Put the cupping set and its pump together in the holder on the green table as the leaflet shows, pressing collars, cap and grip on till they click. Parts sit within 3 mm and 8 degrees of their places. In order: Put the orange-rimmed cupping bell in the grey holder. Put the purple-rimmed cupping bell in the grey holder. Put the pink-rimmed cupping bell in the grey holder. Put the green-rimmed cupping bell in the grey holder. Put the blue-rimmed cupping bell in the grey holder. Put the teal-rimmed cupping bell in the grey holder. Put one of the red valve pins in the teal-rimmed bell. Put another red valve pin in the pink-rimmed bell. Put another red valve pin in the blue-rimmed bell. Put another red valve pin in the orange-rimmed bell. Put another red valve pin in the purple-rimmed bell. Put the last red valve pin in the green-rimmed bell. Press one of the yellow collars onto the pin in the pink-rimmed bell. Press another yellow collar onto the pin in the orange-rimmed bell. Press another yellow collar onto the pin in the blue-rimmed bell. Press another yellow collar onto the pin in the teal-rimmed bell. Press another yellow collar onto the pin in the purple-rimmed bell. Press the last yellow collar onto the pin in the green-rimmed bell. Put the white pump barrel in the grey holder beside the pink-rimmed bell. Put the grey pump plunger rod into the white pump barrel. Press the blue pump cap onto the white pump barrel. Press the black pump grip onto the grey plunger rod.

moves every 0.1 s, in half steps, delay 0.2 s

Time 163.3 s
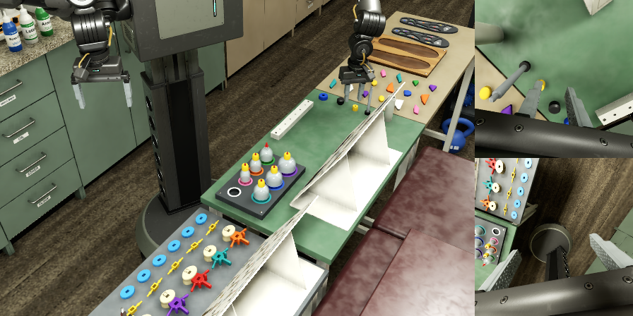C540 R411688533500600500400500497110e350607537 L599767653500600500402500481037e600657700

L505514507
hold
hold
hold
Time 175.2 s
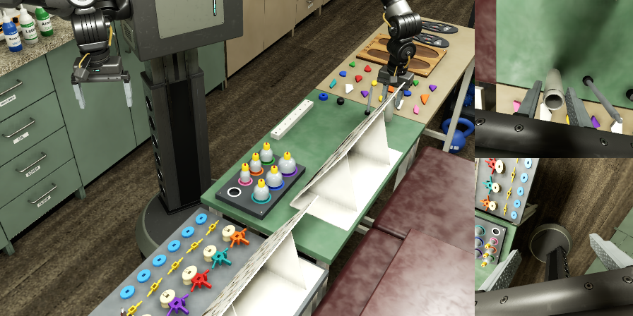C540 R411688533500600500400500497110e350606537 L628763639500600499418500557038e605657683

hold
hold
L500496500
L498474498
L495444497
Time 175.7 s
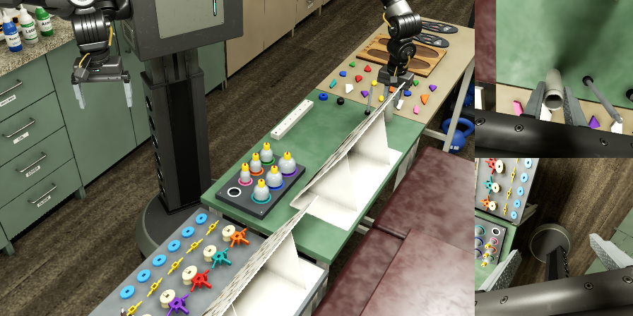C540 R411688533500600500400500497110e350606537 L628763639500600499418500557028e605657683

L481416485
L465404471
L444410452
L429424438
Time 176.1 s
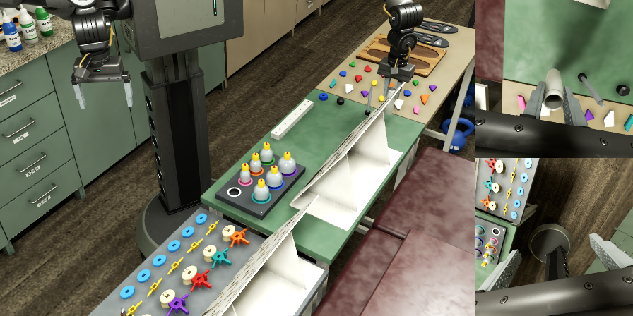C540 R411688533500600500400500497110e350606537 L626752638500600499418501557028e604654686

Re500500502 L418444428e509478456
L413460423e509478440
L407474422e509480426
L404482420
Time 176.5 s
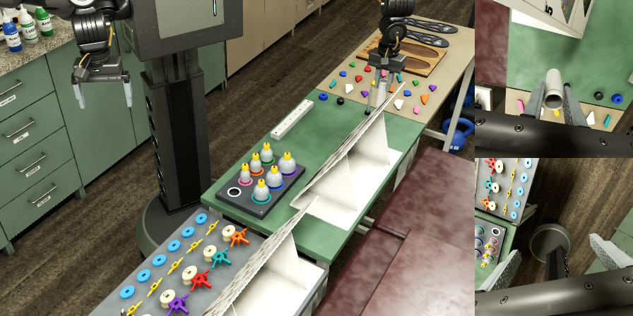C540 R411688533500600500400500497110e350606537 L613739626500600499418501557028e605650684

L404488418
L406496418
L404500418e495490391
L404500418e488474383
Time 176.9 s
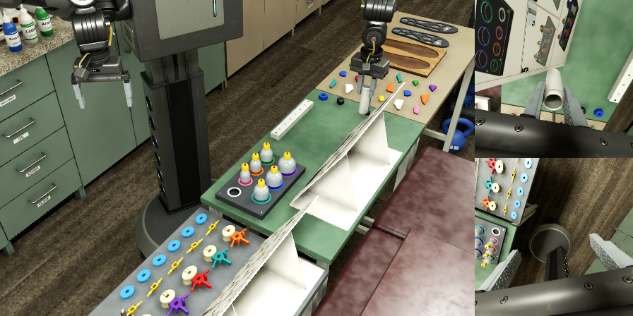C540 R411688533500600500400500497110e350606537 L595736612500600499418501557028e606647670

L404498418e481472381
L406498418e473480379
L404500420
L404500418
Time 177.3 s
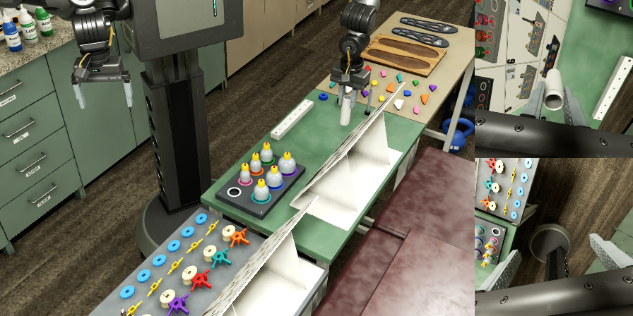C540 R411688533500600500400500497110e350606537 L578736596500600499418500557028e604643648

L404500420500500500500
L404500420
L401498423e441498394
L399498427e433498399
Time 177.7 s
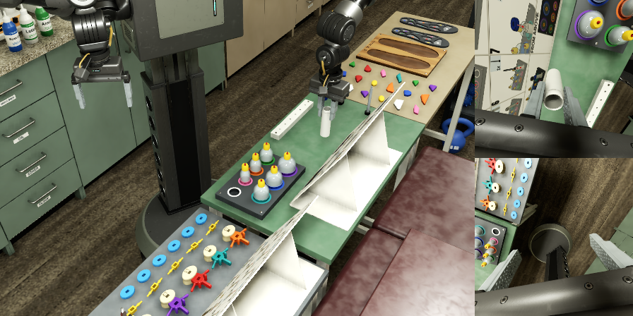C540 R411688533500600500400500497110e350606537 L560736581500600500418500557028e597643626

L398498431e424486401
L396498433e416478404
L393500436e411484409
L391500438e412498419
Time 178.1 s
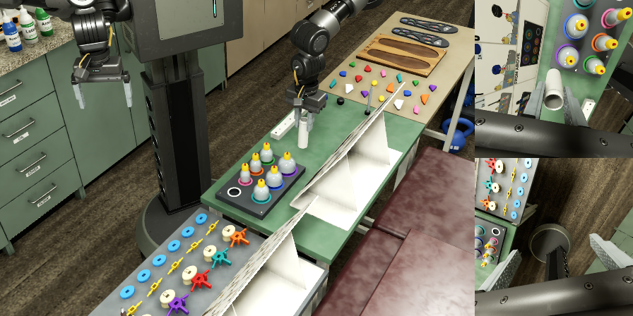C540 R411688533500600500400500497110e350607537 L541736568500600500418500557028e584642607

L390500444e412508427
L390500446e408506433
L391506448e401510437
L393510450e404516444
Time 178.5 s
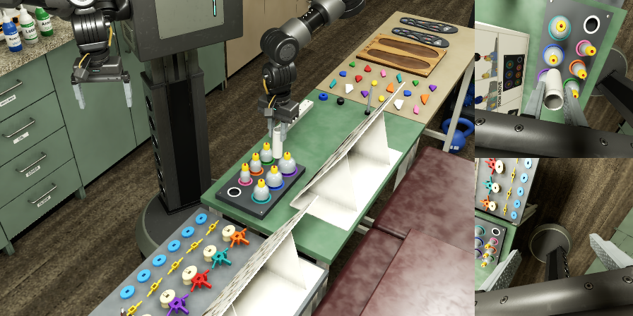C540 R411688533500600500400500497110e350606537 L518736555500600500418500557028e563641587

L399520451e403522451
L408534456e411532459
L423552464e420542466
L439564473e431550474
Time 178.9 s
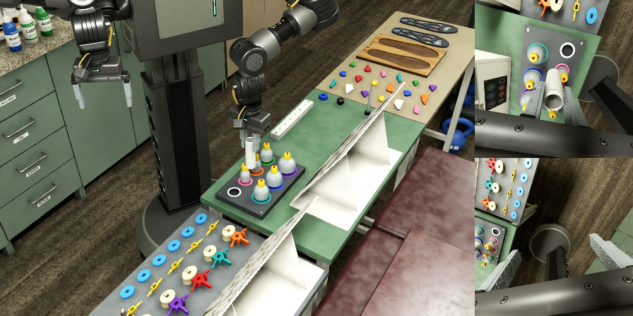C540 R410688533500600500400500497110e350606537 L501738547500600500418500557028e549643579

L465566483
L482564491
L497538496
L500518500
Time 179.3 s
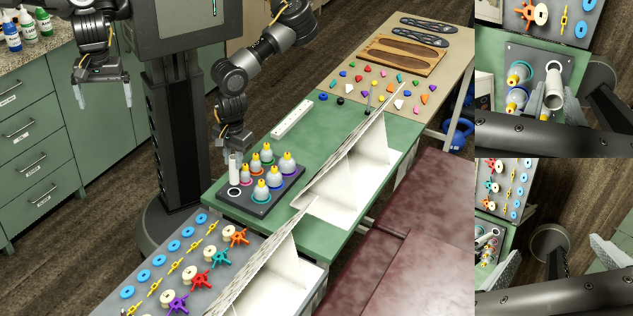C540 R410688533500600500400500497110e350606537 L490750543500600500418500557028e535652574

hold
hold
L500498500
hold
L500500500
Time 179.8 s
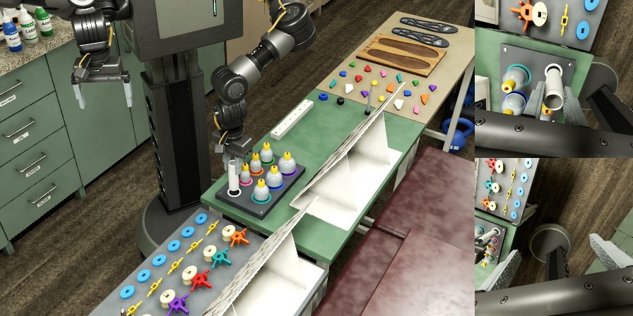C540 R411688533500600500400500497110e350606537 L490754542500600500418500557028e533656574

L500514500
L500526500
L500530500
L502526500
L502522500
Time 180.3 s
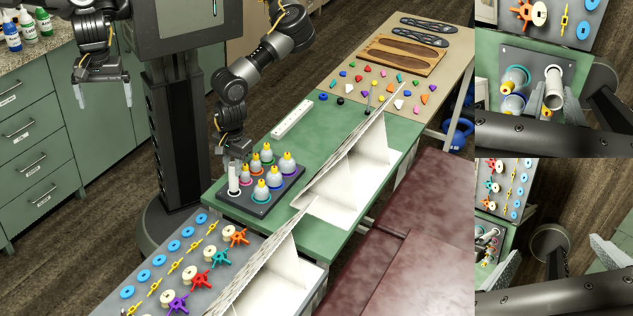C540 R411688533500600500400500497110e350606537 L490756542500600500418500557028e533658574

L500518502
L498512502
hold
L500500500
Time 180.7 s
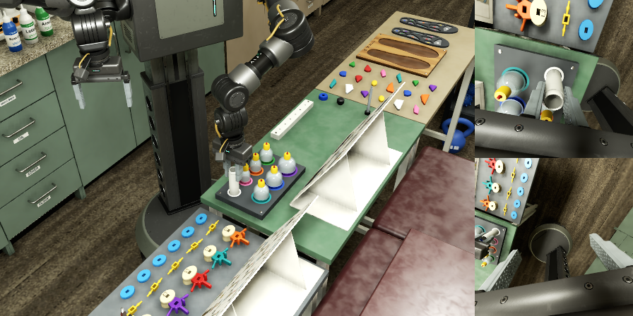C540 R411688533500600500400500497110e350606537 L490760542500600500418500557028e532661574

hold
hold
L500500500500500500514
hold
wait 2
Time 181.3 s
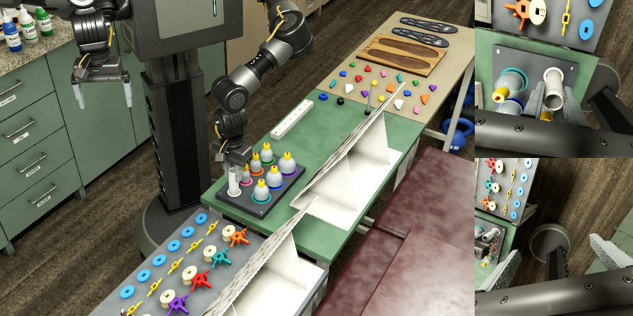C540 R411688533500600500400500497110e350606537 L490761542500600500418500557028e532661574

L500488500
L500466500
L511448508
L528444524e544452509
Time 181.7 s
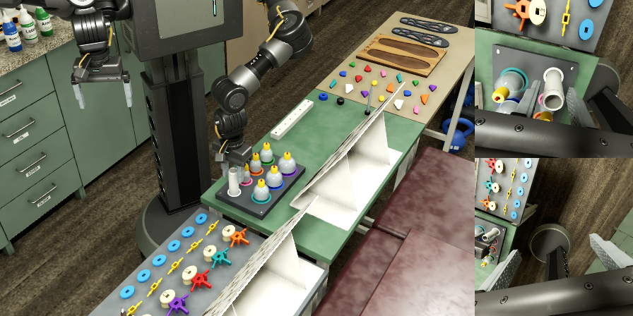C540 R411688533500600500400500497110e350606537 L490760542500600500418500557042e532660574

L552458546500500500486
L573474565
L587488577
L594494580
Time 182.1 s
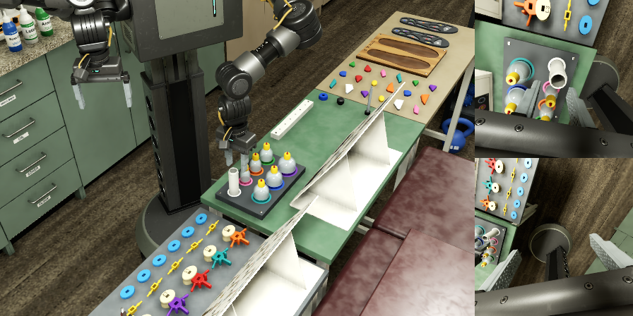C540 R410688533500600500400500497110e350607537 L494751546500600499418500557038e539654576

L594494582e602486555
L594494584e601482561
L594492584
L594494584
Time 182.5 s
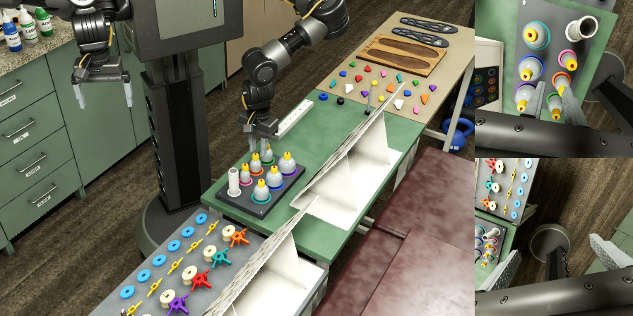C540 R411688533500600500400500497110e350607537 L511750561500600499418500557028e559652585

L594492582
L594494582
L592494583e579486593
L592494585
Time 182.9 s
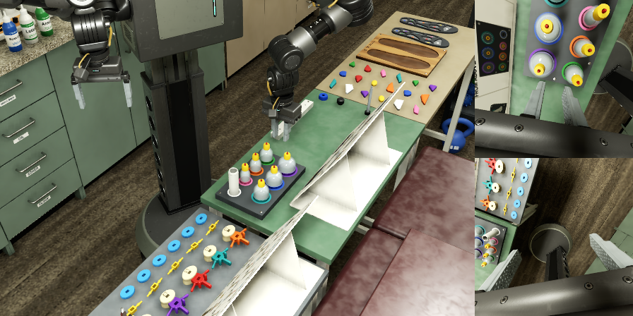C540 R411688533500600500400500497110e350607537 L529748576500600499418500557028e577649598

L592492585
L592492583
L594494582
L594494584e552494636
